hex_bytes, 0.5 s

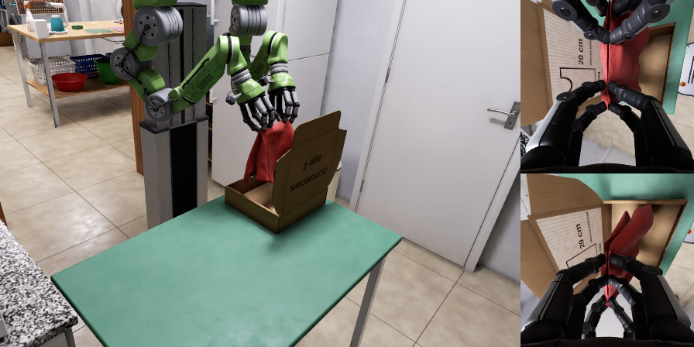R 48 447 1130, 51 84 -17, -64 50 58, 2, tips 19 -7 146, 18 11 146, -18 6 148, -18 -4 147. L 118 449 1205, 20 84 -50, -64 50 59, 0, tips 18 7 147, 18 -9 148, -18 -6 147, -18 10 146. Base. Camera 747, 4 48 88, 100 -7 0

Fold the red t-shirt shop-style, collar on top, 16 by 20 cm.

81F7FD7FE800800800FFF80080080080080080080080080080080080081D7FC80A800800800FFF8008008008008008008008008008008008008D4366800
